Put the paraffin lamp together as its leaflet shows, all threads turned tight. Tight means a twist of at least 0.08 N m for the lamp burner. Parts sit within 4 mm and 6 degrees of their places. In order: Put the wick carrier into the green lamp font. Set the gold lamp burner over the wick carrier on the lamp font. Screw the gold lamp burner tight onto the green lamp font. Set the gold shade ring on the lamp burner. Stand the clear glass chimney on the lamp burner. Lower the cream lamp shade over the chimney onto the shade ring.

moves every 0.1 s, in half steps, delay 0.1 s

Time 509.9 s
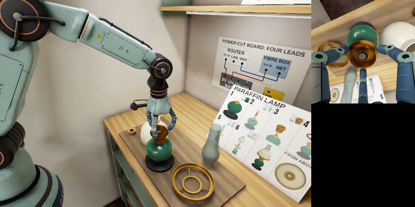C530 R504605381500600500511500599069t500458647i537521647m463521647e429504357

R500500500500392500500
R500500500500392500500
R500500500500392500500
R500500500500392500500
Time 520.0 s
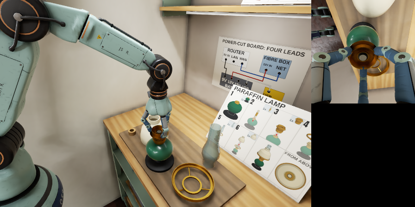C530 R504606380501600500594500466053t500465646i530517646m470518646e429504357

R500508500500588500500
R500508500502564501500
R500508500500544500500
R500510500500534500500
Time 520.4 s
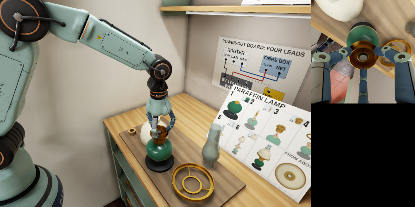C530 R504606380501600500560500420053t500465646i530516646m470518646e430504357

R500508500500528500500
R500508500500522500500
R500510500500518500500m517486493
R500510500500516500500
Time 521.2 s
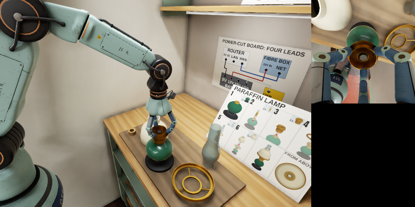C530 R504607380501600500534499406053t500465646i530516646m470518646e430504357

R500510500500506500500i481492494m516485494
R500508500500504500500
R500510500500506500500
R500510500500506500500
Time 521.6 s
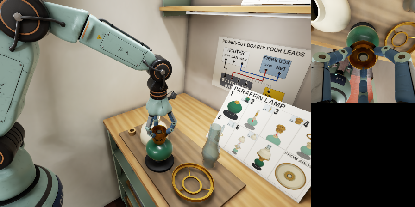C530 R504607380501600500530500405053t500465646i530516646m470518646e430504357

R500510500500506500500
hold
R502510501500504500500
R502510501500506500500
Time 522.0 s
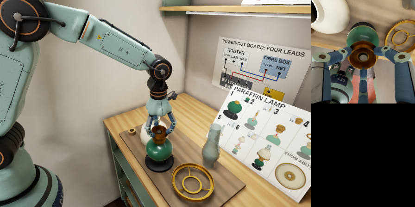C530 R504607380501600500527499404053t500465646i529516646m470518646e430504357

R500508500501506498500
R500510500501506498500
R500510500500508500500t500516495m516484494
R502510501500510500500
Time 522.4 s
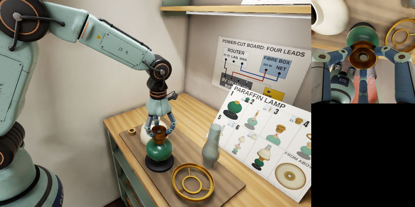C530 R504606380501600500523499403053t500465646i529517646m470518646e429504357

R502510501500514500500
R500510500502516501500
R500510500502514501500
R500510500501514498500
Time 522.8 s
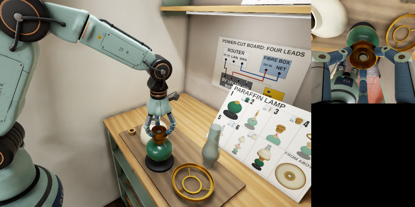C530 R504607380500600500514500401053t500465646i529517646m470518646e430504357

R499510502501514498500
R500510500500516500500
R502500501500500500500
Rm515483493
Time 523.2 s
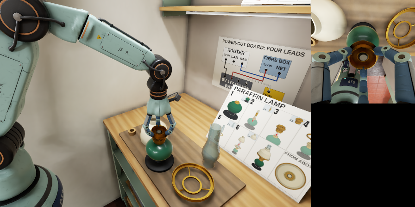C530 R504607380501600500505500400053t500465646i530516646m471518646e430504357

hold
R500502500
hold
Ri483491494m517487493
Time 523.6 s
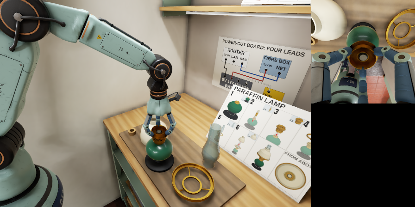C530 R504606380501600500508500400053t500465646i529517646m469517646e429504357

Rt500510497i488494497m513489496
Rt500487503i510506503m491501503
Rt500460500i539523500m462520500
Rt500438489i561535486m440535486
Rt500445481i553530480m448533480
Rt500467482m471519482
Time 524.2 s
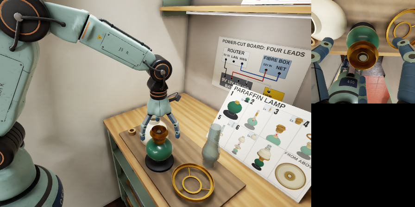C530 R504607381501600500507500400142t500406639i583548639m417547639e429504357

Rt500485489i513507489m487508489
hold
hold
Rt500499498i501501499
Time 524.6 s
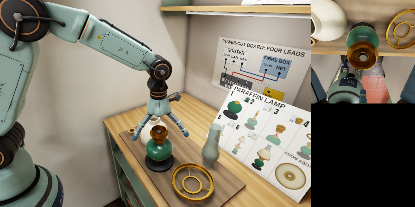C530 R504607380501600500507500400142t500391628i594554630m406554630e429504357

Rt500501500i499500501m501500501
R502496497t500512510i488494509m512494509
R507490493500502500500i489494508m512494508
R520490480500504500500t500512509i491494507m510494507
R536496463500508500500t500507505i494496504m505497504
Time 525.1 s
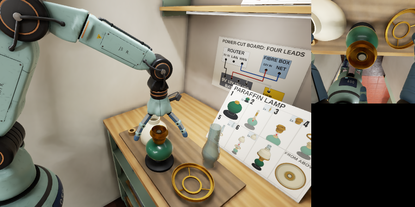C530 R505605379501600500506500400142t500401636i585549637m416549637e430504356

R551508447500510500500t500503501i494496504m505497503
R568520432500508500500t500506503i489494506m510494506
R576536423500506500500t500502501i497498502m503498502
R577548421500506500500t500505503i494497503m506496503
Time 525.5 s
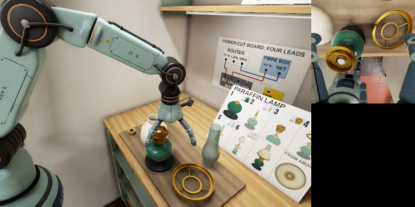C530 R518608366500600500500500400142t500409640i576544642m424544642e441510353

R568562427t500498499i505503497m495503497
R558578440498500499500
R542582458
R524576477m498501499
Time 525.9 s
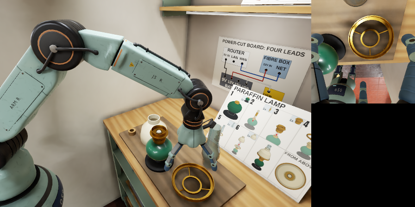C530 R531620353500600500498500400142t500408640i578545641m421545641e452520349

R511558490
R502538497
R500520500
R499508502
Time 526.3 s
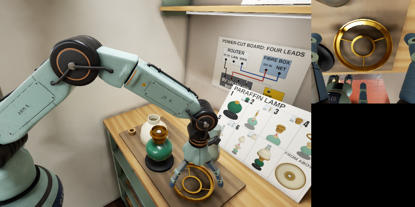C530 R534634350500600500499500400142t500407640i580546640m419547640e458527348

hold
hold
R500502500
R500508500
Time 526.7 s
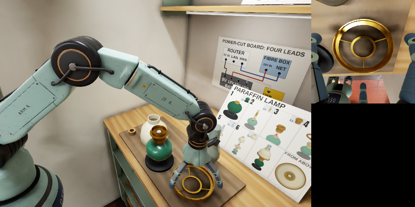C530 R534634350500600500499500400142t500407640i580546640m419547640e458527348

R500514500
R500524500
R500532500500498500500
R500528500
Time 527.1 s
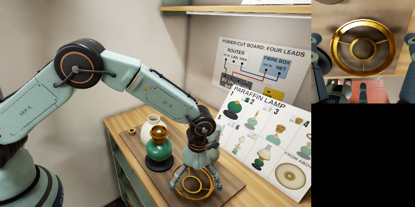C530 R534639350500600500499500400142t500407640i580546640m419547640e460529348

R500518500
R500508500
hold
hold
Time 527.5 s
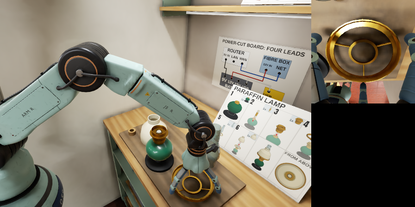C530 R534642350500600500499500400142t500407640i580546640m419547640e461531348

Rt500506504i496498503m505497503
Rt500512507i491495507m510494507
Rt500511506i491495506
Rt500509503i490494504m509495504
Rt500504500i495497501m499501499
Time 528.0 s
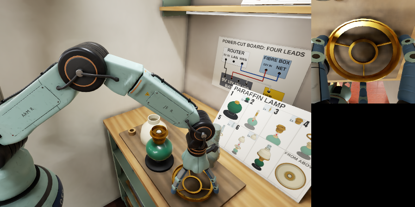C530 R534642350500600500499500400142t500418646i573542645m427542645e461531348

Rt500496498i496498502m504498502
Rt500500501i491495505m511494505
Rt500506503i485491506m518490507
Ri484491506
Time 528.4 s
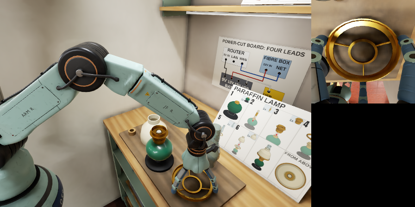C530 R534642350500600500499500400142t500416645i572540646m428540646e461531348

R500492500t500508502i484493505m515493505
R500480500
R500460500i484494505
R499440502
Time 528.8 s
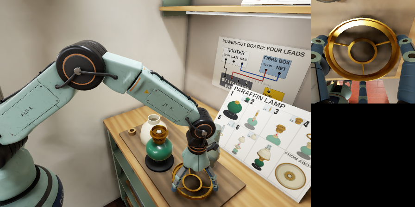C530 R534637350500600500499500400142t500416645i571539647m428540646e459528348

R495418504
R489400510
R481390519500498500500
R472388529499496502500
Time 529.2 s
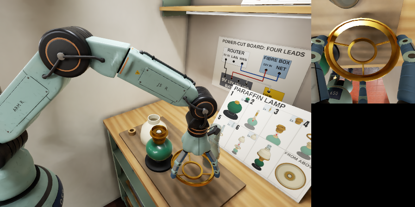C530 R532619351501600500499500400142t500417645i571539647m428540646e454522348

R458396542499492502500
R448408555502488501500
R436426566502486501500
R428448575499484502500
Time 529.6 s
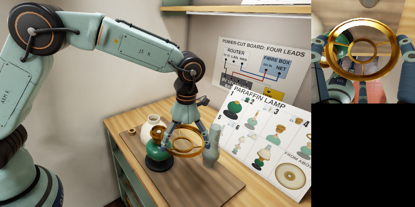C530 R520596363501600500508500400142t500417645i571539647m428540646e437507352

R429470573499482502500
R438486567502482501500
R449502553502486501500
R463514538501490503500
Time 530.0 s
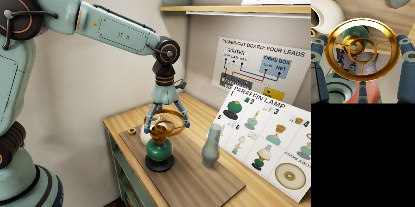C530 R507592378501600500520499402142t500417645i571539647m428540646e426502355

R481520521
R495518508500498500500
R500512500
hold
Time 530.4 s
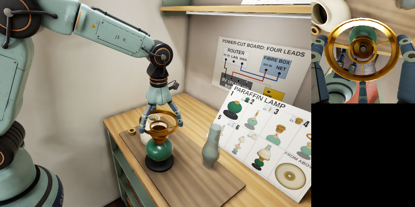C530 R504596381500600499523499403142t500417645i571539647m428540646e426502356

hold
Rt500508503i484495505
R500500500
R498502499
R498504499
R498504499
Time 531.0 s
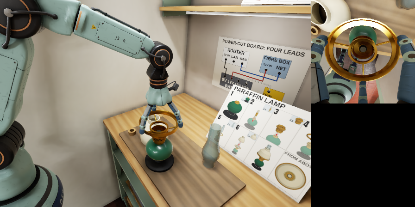C530 R504596380500600499523499403142t500417645i571540647m428540646e426502356

R498506499
R498506499
R500506500
R500506500
